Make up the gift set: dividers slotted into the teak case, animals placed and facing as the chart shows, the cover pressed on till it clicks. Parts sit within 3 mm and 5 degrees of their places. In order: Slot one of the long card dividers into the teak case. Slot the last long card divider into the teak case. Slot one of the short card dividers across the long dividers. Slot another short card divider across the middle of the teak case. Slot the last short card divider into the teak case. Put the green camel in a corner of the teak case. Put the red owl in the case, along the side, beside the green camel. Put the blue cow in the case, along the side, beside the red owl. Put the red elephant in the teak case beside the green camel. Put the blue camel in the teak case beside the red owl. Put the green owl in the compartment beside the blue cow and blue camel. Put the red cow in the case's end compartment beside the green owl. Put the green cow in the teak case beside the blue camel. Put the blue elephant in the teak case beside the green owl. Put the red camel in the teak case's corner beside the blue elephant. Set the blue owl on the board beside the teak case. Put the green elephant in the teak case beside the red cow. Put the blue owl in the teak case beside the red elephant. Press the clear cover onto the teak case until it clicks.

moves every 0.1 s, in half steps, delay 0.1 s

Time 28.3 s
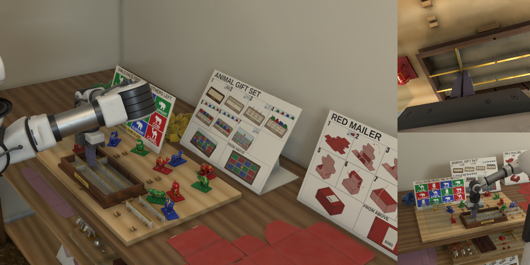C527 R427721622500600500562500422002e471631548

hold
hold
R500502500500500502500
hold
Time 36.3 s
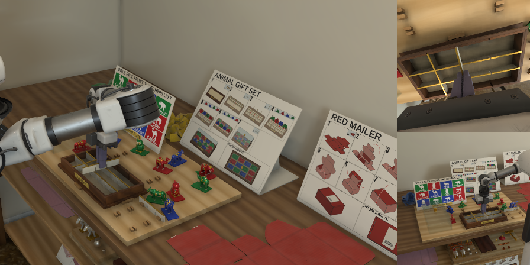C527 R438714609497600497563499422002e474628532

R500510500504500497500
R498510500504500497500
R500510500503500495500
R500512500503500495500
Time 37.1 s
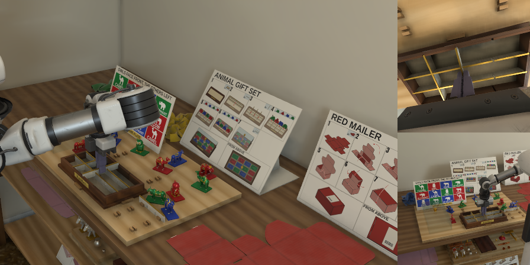C527 R438718609501600500563500422002e474628532

R500510500
R500508500
R500504500
R500502500
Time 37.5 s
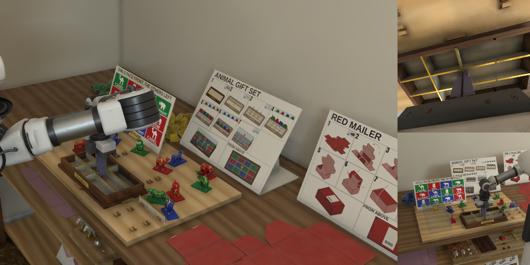C527 R438721609501600500563500422002e475630533

hold
hold
R500502500500500498512
hold
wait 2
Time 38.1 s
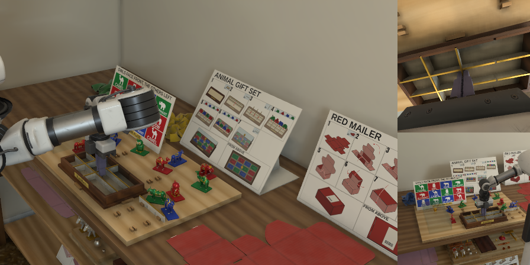C527 R438721609501600499563499422002e474630533

R500500500502500500500
hold
hold
R500500500
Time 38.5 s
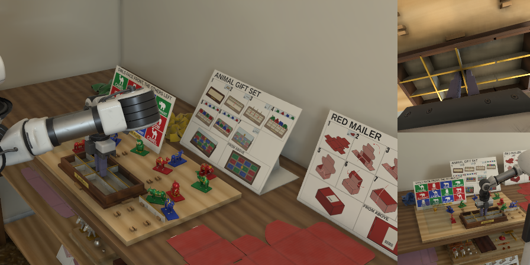C527 R438721609501600500563499422014e475630533

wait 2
R500492500
R500480500
R502464498500498500500
R505454495500494500500
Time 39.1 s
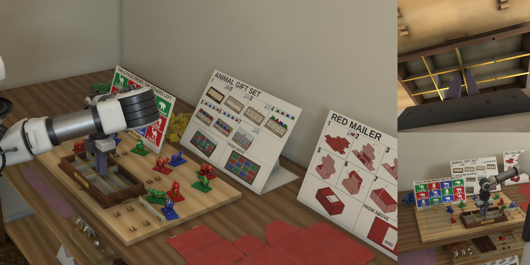C527 R438719609501600500563499422014e474628532

R516458485500482500500
R532470469498468500500
R551486452498450500500
R565496437500434502500e506520408
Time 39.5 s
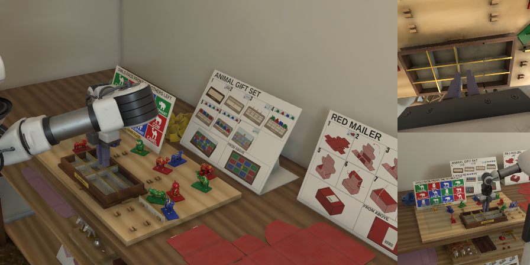C527 R442710605501600500573499432014e474624525

R572500428500424502500
R576500426500418500500
R577500423500416498500
R579502423500416500500
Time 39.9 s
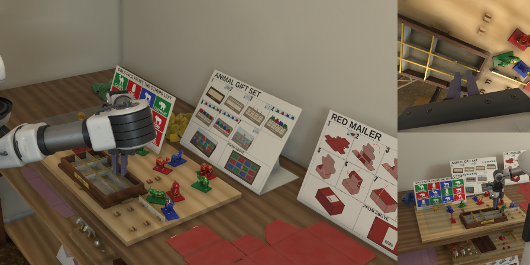C527 R457710591500600501598500480014e474628504

R580502425498418500500
R574500428498422498500
R561500438500434498500
R549504452500448500500
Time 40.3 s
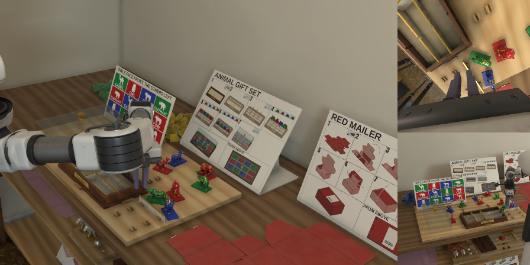C527 R474710574500600500592500539014e469632485

R530508471498466500500
R514512486498484498500
R505508495500494498500
hold
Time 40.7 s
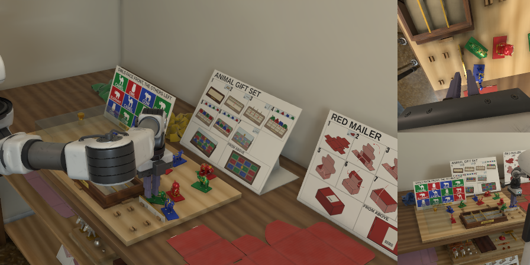C527 R481711567501600500578500562014e467634479

hold
hold
hold
R500512500
R500526502
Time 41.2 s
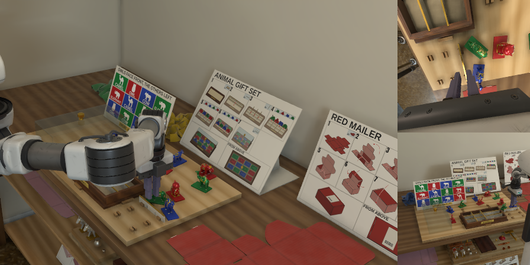C527 R481712567501600500578499563014e467634479

R501542504500502500500
R499552504
R498544502500502500500
R500526502
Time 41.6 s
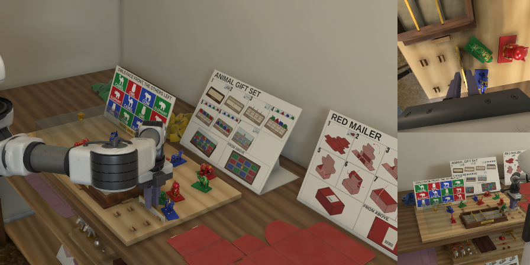C527 R481721567501600500578500562014e468639480

R500510502
hold
hold
R500500498500500500486
hold
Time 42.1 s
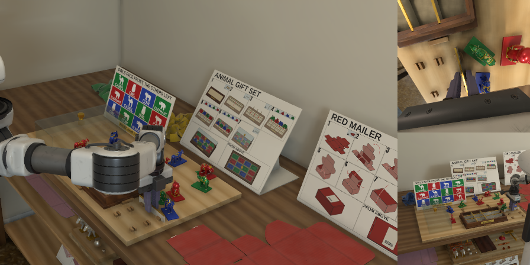C527 R481723568501600500578499562014e469641481

hold
hold
hold
hold
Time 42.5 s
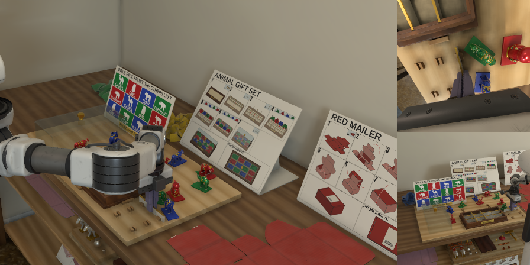C527 R481723568501600500578499562002e469640481

R500490500
R500478500
R500460500
R498448502500502500500
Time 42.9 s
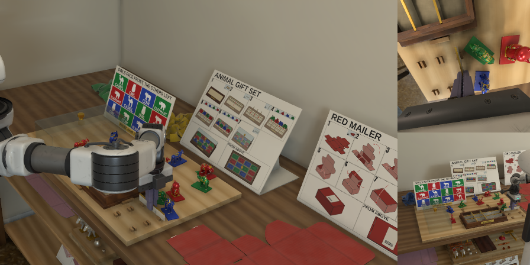C527 R481721567501600500578500562002e468639480

R491452509500514500500
R480464517498528500500
R466482531498548500500
R454494541498564500500
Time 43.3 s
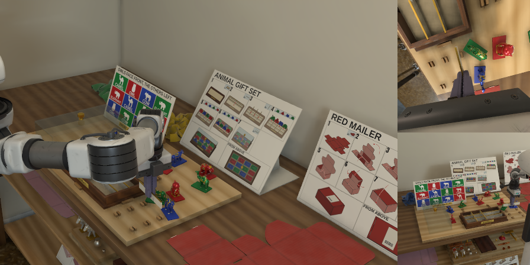C527 R479711569501600499585500553002e468633481

R444500547498576500500
R439500552498582500500
R437500554498584500500
R437500552498584500500
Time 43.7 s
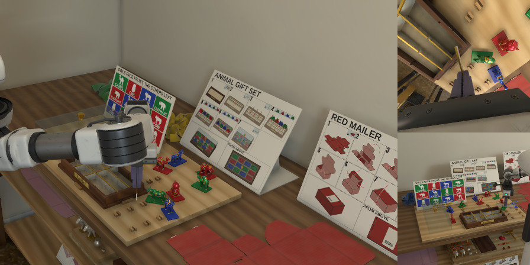C527 R468711579500600498600500502002e471629493

R439500552498584500500
R441500550498582500500e508490566
R450500542500570502500e504496554
R460502532500554502500e502496540
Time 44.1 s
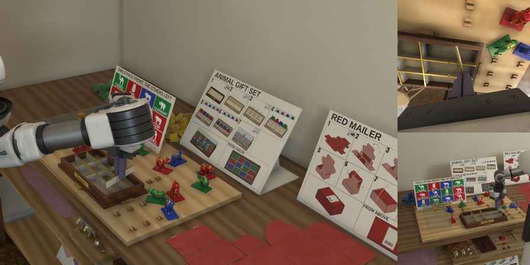C527 R454711591499600496582499443002e474626508

R477508520500534500500
R489512510500516500500
R495508505
hold
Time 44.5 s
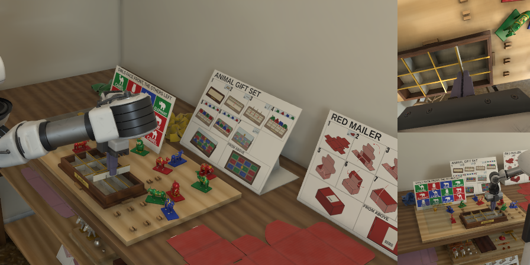C527 R448712596497600497563499422002e474626514

R500500500500500500500
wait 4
R502502500
R502506500500502500500
R502510500
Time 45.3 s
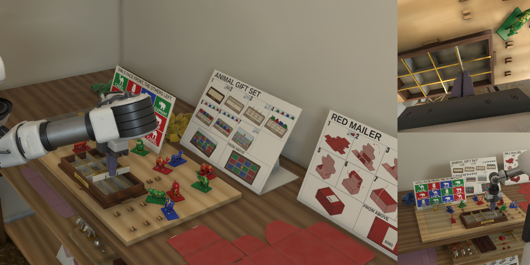C527 R448713596497600497563500422002e474626514

R500510500
R500508502
R500508502502500498500
R502510500503500495500
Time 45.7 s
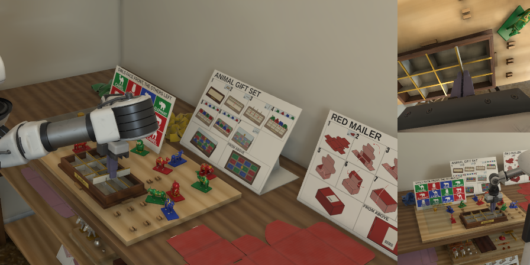C527 R448715596497600497562500422002e474627515

R500510500503500495500
R500512500504500497500
R498512500504500497500
R498512500
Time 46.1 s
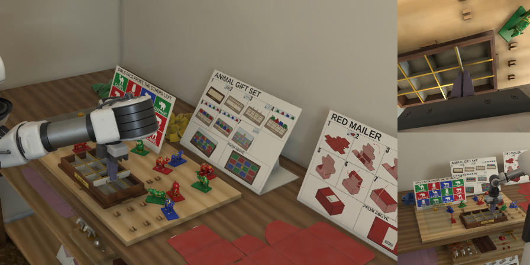C527 R449717596500600499562500422002e475627515

R500510500502500498500
R500510500
R500510500
R500510500
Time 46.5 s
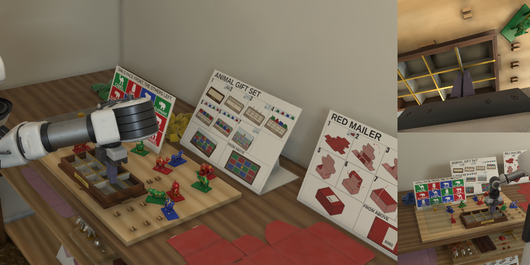C527 R449719596501600501562500422002e475628515

R500508500
R500506500
hold
hold
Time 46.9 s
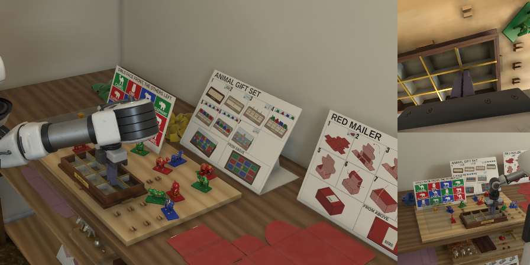C527 R449721596501600500562500422002e475629515

R500500500
hold
hold
hold
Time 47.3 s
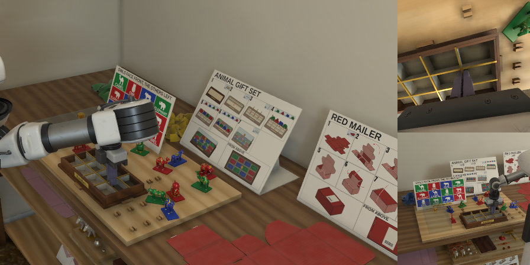C527 R449721596501600501562500422002e475629515

R500500500500500500512
hold
hold
hold
hold
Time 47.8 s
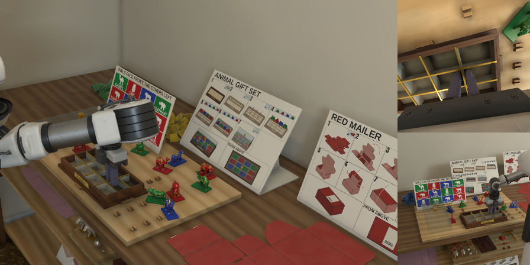C527 R449721596501600501562500422014e475629515

hold
R500492500
R500480500500500500518
R500462500
R504448499500498500500e495490483
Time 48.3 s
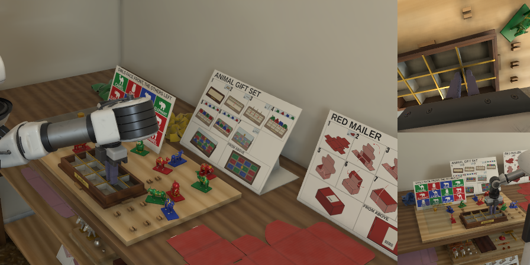C527 R448718596501600501562500422014e475628515

R518450501500486500500e502514475
R539464502500472500500e504522475
R565482504498454500500
R588494507498436500500
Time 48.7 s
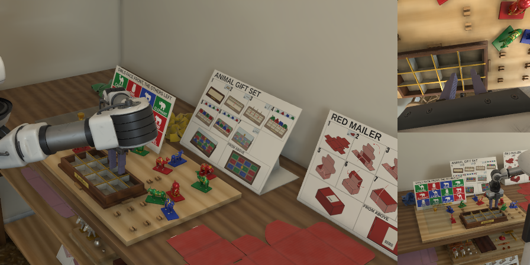C527 R454708596501600501573500432032e475629510

R604500508500424500500
R613502509500416500500
R615502509500414500500
R613500509500414498500
